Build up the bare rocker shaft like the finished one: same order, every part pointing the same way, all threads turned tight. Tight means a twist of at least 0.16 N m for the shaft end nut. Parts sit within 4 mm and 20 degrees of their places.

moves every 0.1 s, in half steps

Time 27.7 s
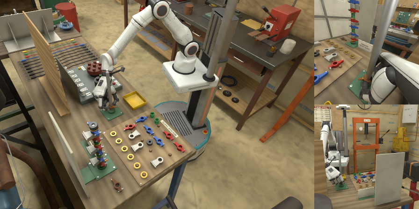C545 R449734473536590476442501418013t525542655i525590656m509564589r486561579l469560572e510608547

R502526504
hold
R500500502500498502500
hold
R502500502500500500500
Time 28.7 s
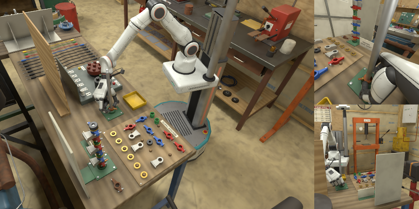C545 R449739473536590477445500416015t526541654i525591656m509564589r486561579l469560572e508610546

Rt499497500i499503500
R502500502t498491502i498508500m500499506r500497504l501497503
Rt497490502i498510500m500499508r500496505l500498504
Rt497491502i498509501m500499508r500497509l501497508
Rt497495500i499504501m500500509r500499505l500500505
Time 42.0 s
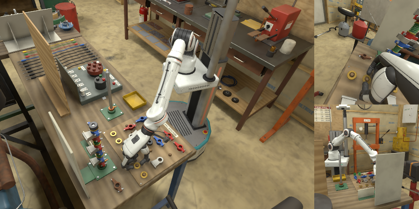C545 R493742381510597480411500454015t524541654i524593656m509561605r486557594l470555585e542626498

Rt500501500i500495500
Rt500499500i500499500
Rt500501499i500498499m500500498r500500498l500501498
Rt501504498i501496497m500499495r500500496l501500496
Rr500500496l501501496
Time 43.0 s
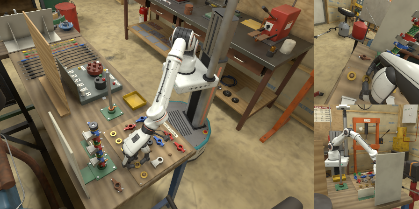C545 R493740381510597480411500454012t524541654i525589656m509561596r486557586l470557577e542624499

R491440524500504500500
R484422537500506500500m500501496r499501496l500501497
R478412549500508500500
R475408557500510500500
R475410561502510500500m500502498r500502498l500501499
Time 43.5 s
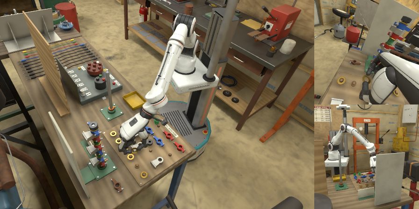C545 R489721390509597479409499459013t524541654i525589656m509562591r486558581l469559573e544611510

R473410565502510498500
R473412567502512498500
R471416569502514500500
R473418571502514500500
R470422575502514500500
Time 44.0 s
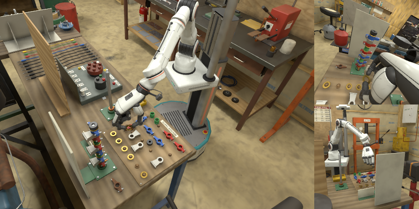C545 R481696409506597477404499471014t524541654i525589656m509564589r486560580l469559572e547598526

R466424578502516500500
R466428580502518498500
R464430582502520498500
R462438584502522500500
R460440586502524500500
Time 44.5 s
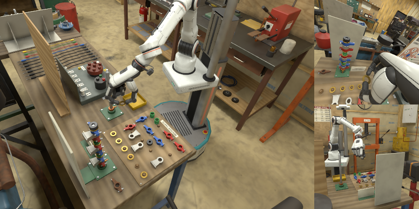C545 R472679428503597477401500486014t524541654i525589656m509564589r486560580l469559572e551590542

R458446588504526500500
R454448590504528500500
R451456592502530500500
R451462594502532500500
R451468596502532500500
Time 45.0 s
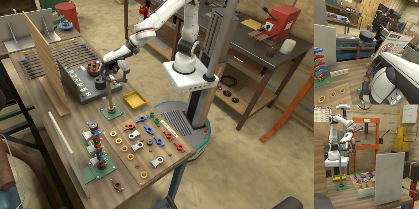C545 R458665454497597477401500514014t524541654i525589656m509564589r486560580l469559572e554587552

R451478596502532500500
R458488586502528500500
R471498569504520500500
R482504545504514500500
R493504522
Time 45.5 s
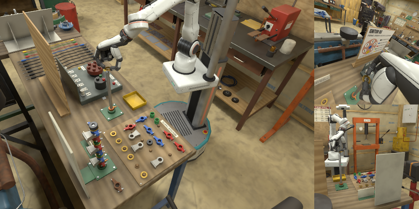C545 R449662472493597478406500534014t524541654i525589656m509564589r486560580l469559572e555586556

hold
hold
hold
hold
hold
R500500504
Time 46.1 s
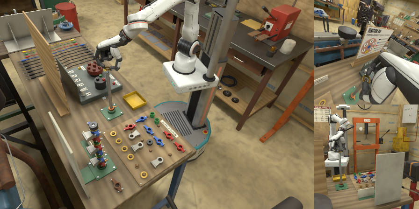C545 R448663474492598479407500536014t524541654i525589656m509564589r486560580l469559572e555586556

hold
R500500502
hold
hold
R498514506502500500500
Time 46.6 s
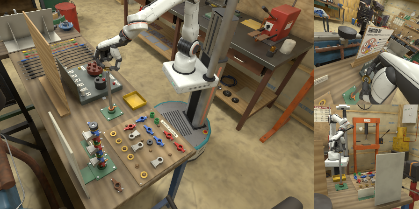C545 R448663474492598479407500536014t524541654i525589656m509564589r486560580l469559572e554587556

R496528508504500498500
R496534506504500498500
R498528504
R502532504494502504500
R504542504484506507500
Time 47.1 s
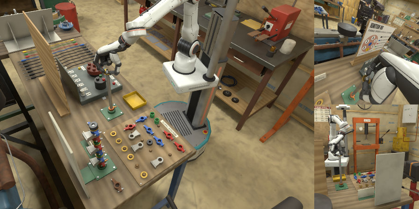C545 R447672474492598480407500536014t524541654i525589656m509564589r486560580l469559572e553587554

R504552504475508511500
R504560504471508513500
R504562504476508509500
R504564502484508505500
R502578500492510504500
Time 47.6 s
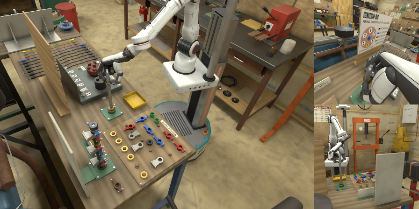C545 R447687474482591462410500543014t524541654i525589656m509564589r486560580l469559572e554586556

R504598500498514502500
R502608500500516500500
R502608500500514500500
R502610500500514500500
R502606500500516502500
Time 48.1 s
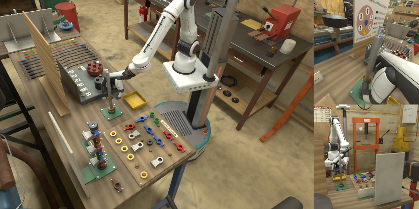C545 R447715474477590463416501554014t524541654i525589656m509564589r486560580l469559572e543592543

R504598500502514502500
R502582500502512500500
R502558500500508500500
R502536500
R502514500
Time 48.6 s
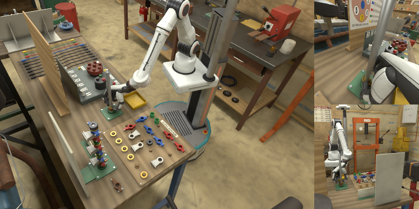C545 R447735474474590466421500561013t524542654i525590656m509564589r486560580l469559572e534600530

hold
hold
Rt500503501i500496501r499501499
Rt502498510i498508514m500500502r499501500
Rt499475521i495533522m500499507r500499502l501499502
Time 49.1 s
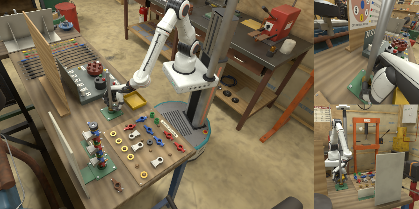C545 R447734474473590466421500562014t525541660i524588661m509564590r485560580l469560572e534600530

R502504500t494458521i494553519m500497511r500498508l501498505
Rt500452512i498554510m500500509r501495509l501497509
Rt499466501i502524499m500500509r500498510l500498505
Rt501482497i503507499m500500506
Rt498493498i501504499r500501505l500500502
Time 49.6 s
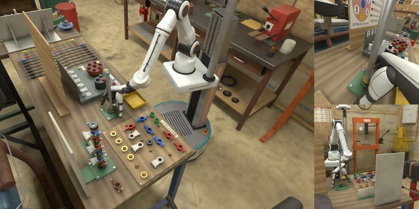C545 R447736474474590466421500561096t522486676i522645677m509562605r486557592l469556580e534600530

hold
R502496502t499507501i499493501l501499504
R502488504t500514502i500489502l501499503
R504480506500502500500t500513501i500490501
R508472508500506500500t500512500i500490500
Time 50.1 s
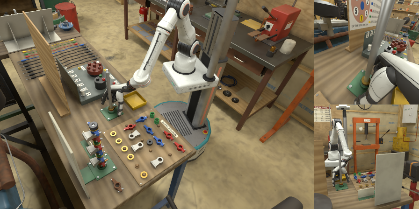C545 R447733474473590466422500562079t522498677i522637678m509561605r486557594l470555584e535599531

R512468507500510500500t500510500i500488500
R514464505500514500500t500511500i500488500
R518460505500516500500t500511500i500488500
R522462505502518500500t500510500i500488500
R524466503502520498500t500509500i500488500
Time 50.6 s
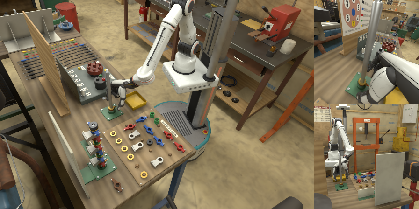C545 R452724476468590471432500573053t522514677i522617678m509561605r486557594l470555584e541596534

R526472499500520498500t500509500i500488500
R528476497500520498500t500509500i500488500
R530480497500520500500t500509500i500488500
R530484493500520500500t500510500i500495500
R533488490500522498500t500510500i500495500
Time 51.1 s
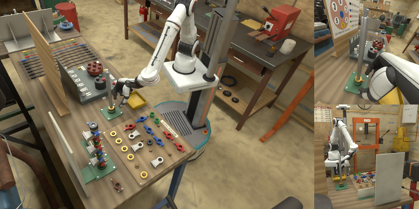C545 R460718475464591478447500585032t522528677i522602678m509561605r486557594l470555584e544596532

R531492485500522498500t500501499i500496499
R531498483502520498500t500508498i501486498m500500497r500500497l500501498
R529502481502520498500t500503500i500498500m500501500r499500500l501500500
R529504475500520498500t500508499i500495499m500500499r500500499l500500499
R527506473500520500500t500498501i499505501m500500502r500500501l500500501
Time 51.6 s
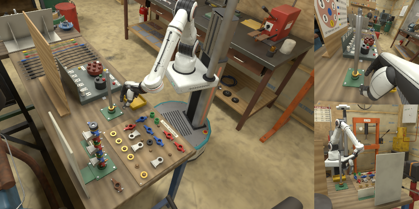C545 R468718469462591486465500594020t522536676i522594677m509562604r486557593l470556584e544600525

R526508469500520500500t500499501l500500501
R524508465500520498500i499504501r500500501
R522508461498520498500
R520510461498520500500t500501500
R518512459500520500500
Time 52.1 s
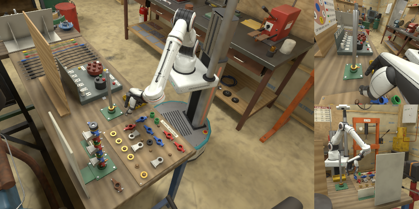C545 R474721459460591494484499599023t522535677i521598678m509562605r486557594l470555585e543608513

R518510457500518498500
R516510457498518498500
R516510455498520500500
R516512457498520500500
R516512457498518498500
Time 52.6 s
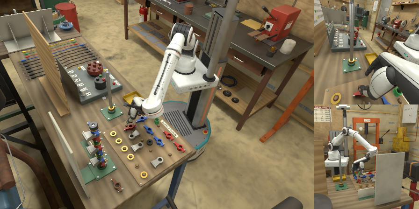C545 R479725447460592502503499600023t522535677i521598678m509562605r486557594l470555585e540621501

R514510463498516498500
R512508469498514500500
R511506479498510500500
R509504486498506500500
R504500494
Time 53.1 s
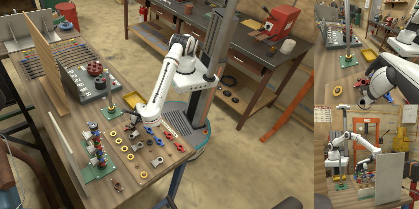C545 R482727440461592506514500599023t522535677i521598678m509562605r486557594l470555585e539632494

hold
R500498502500500500500
hold
hold
R497506512
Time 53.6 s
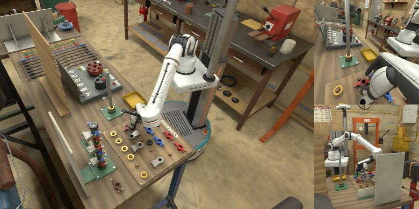C545 R482727440461592506514500599023t522535677i521598678m509562605r486557594l470555585e539633494

R493518520
R493534518
R498542510
R502538504
R502524502
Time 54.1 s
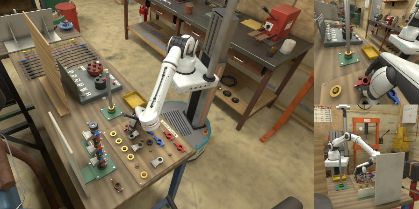C545 R481737443461592506514499599023t522535677i521598678m509562605r486557594l470555585e538635493

R502508502
hold
hold
hold
Rt500504500i500497500
Rt500506500i500495500
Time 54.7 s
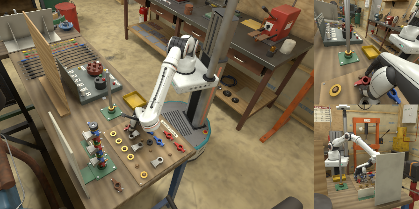C545 R481737443461592506514500599021t522537677i522597678m509561605r486557594l470555585e538636493

Rt500506500i500495500
Rt500506500i500494500
Rt500501500i500494500
Ri500494500
Rt500503499i500497499
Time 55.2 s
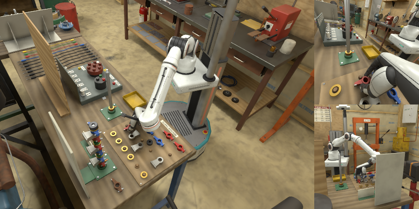C545 R481737443461592506514500599014t522540677i522590679m509561605r486557594l470555585e538635493

Rt500509498i501494498m500500498r500501497l501500498
Rt501515497i502491497m500499495r500500496l501501496
Rt501515496i502489497r500500496
Ri502488496m500500495r500500496l501501496
R500496502m500500495r500500496l501501497
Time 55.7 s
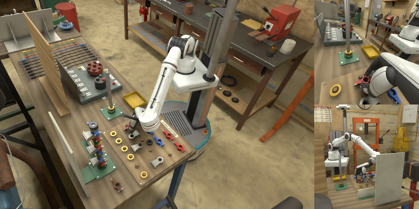C545 R481737443461592506514500599010t522544677i522590678m509561600r486557589l470556580e538636493

R500492502r500500496l501501497
R502486502i501487497m500500496r500501496l500501497
R502482502m500500496r500501496l500500497
R502476502500498500500m500500496r499501496l500500497
R500466504500496500500m500500496r499501496l500501497
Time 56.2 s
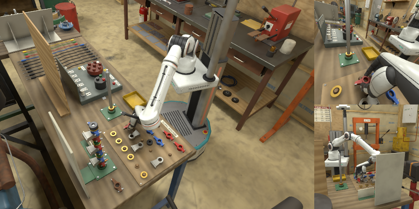C545 R481733443461592505513500599010t522544676i521590678m510561593r486558583l470558575e538634494

R498448510500486500500
R493430514500476500500m500502498r500502498l500501498
R489412517500468500500
R487404521500466500500
R485398523500464500500m499501499r499502499
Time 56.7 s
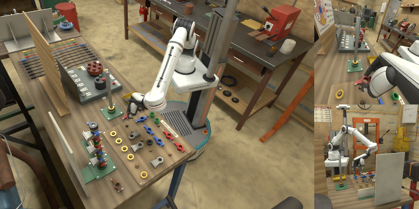C545 R478713446462592494487501599011t522544676i521590678m510563590r486560580l469559573e543616505

R483398525500462502500
R481398527502462502500
R481398527502464502500
R477396529502464502500
R474396531502464500500
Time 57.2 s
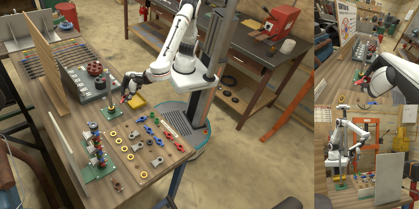C545 R472686452466592481452500588011t522544676i521590678m509564589r485561580l469559572e549597526

R470396535500462500500
R468398536500462502500
R464402540500464502500
R458408544500464502500
R452424548500464502500
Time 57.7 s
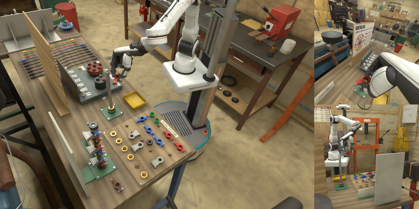C545 R462660462475592471424500565011t522544676i521590678m509564589r485561580l469559572e556587550

R447440551500462502500
R445464553500464500500
R445486553500466500500
R456502544498472502500
R468506532498480502500
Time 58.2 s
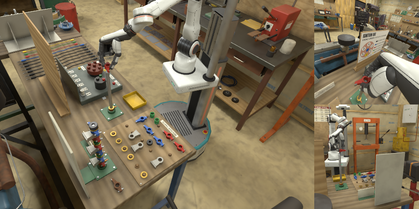C545 R449655474486592464408501538011t522544676i521590678m509564589r485561580l469559572e561585563

R485506519498490502500
hold
hold
hold
hold
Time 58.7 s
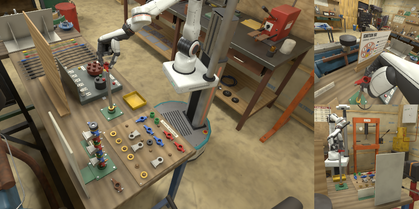C545 R448655475486592463407500536011t522544676i521590678m509564589r485561580l469559572e562585564

hold
hold
R502500502
hold
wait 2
R502512500
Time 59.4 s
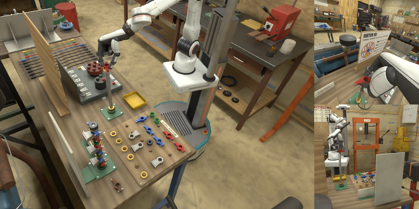C545 R448656475486592463407500536011t522544676i521590678m509564589r485561580l469559572e561585564

R502528498
R502536500
R502532502
R502534502500506500500
R502544502500516500500
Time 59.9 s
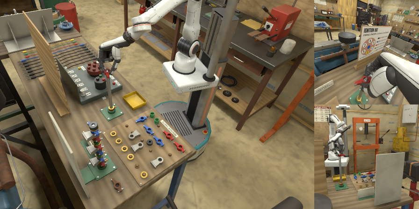C545 R448666474485592464408500539011t522544676i521590678m509564589r485561580l469559572e560585563

R504564500500526500500t500512497i502486496
R504580500500532500500
R504588498500536500500
R504590498500538500500
R504590500500538500500
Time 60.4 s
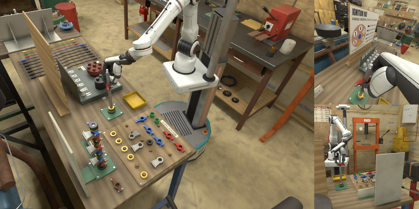C545 R448688474474592470425500566011t521544676i521590678m509564589r485561580l469559572e552588551

R504592498500538500500
R504592498500538500500
R504590498500538500500
R504590498500538498500
R502588498500538498500
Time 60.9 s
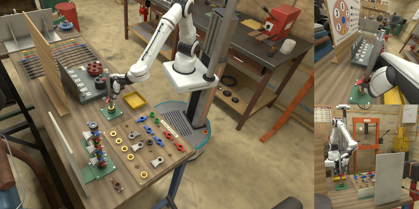C545 R448713474465592481453500588011t521544676i521590678m509564589r485561580l469559572e540597532

R502582498500534498500
R502572498500528500500
R504550500498518500500
R504530502498510500500
R502510502
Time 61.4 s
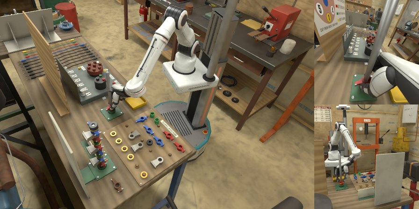C545 R448728474462592489471500596011t521544676i522590678m509564589r485561580l469559572e532608519

R502502500500500498500
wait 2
Rt501509498i501489497
Rt500503499i500496499
Rt500499500i500501500
Ri500501500
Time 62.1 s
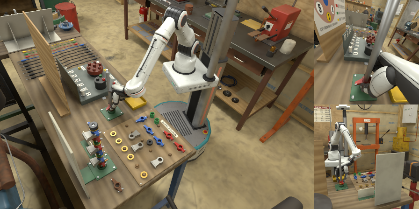C545 R448728474462592489471500596012t521544676i521591678m509564589r485561580l469559572e532608519

Rt500498500i500501500
Rt500497500i500501500
Rt500494500i500505499m500499502r500499502l500499502
Rt500492500i500507499m500500503r500500505l501497504
Rm500498510r500499506l501497508
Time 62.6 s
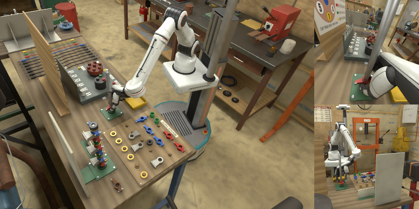C545 R448729474463592489471500596021t521538676i521597678m509563591r486560582l469558574e532608519

Ri500502500m500500508r501495506l501499505
R500494504m500500509r500496506l501500503
R502476504m500500503r500498506l501500502
R502458504500498500500m500500503r500501505l500500502
R502460504500490500500m500500503r500500503l500500502
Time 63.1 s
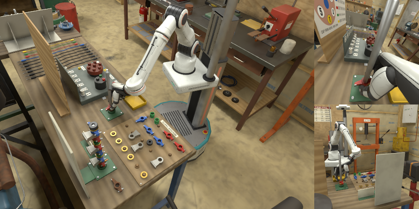C545 R448724474463592488470500595025t521534676i521600678m509562601r486557592l470556581e533606521

R502474506500480500500r500501502l500500503
R500486506500472500500m500500503r500500501
R500492506500466500500m500500503
R500498506500464500500m500500502
R500498506498464500500
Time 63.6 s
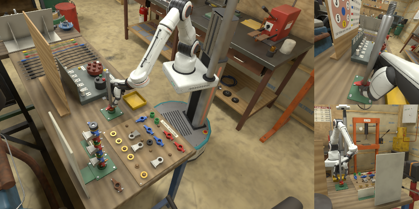C545 R448721474467592479446500584025t521534676i521600678m509562605r486557594l469556584e538599529

R500498506498464500500
R500496506500462500500
R500498506500462500500
R500498506498464502500
R498498506498464502500
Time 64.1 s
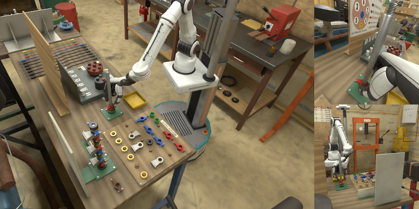C545 R448721475476592470422500563025t521534676i521600678m509562605r486557594l469556584e541594538

R498496506500466500500
R500496506500472500500
R500498504500480500500
R500498502498490500500
hold
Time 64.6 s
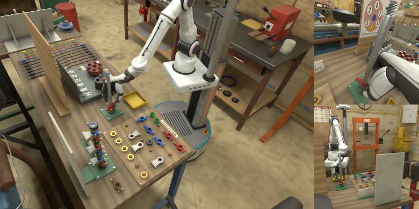C545 R448721475484592465409500541025t521534676i521600678m509562605r486557594l469556584e541592543

hold
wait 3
R500496504
hold
hold
hold
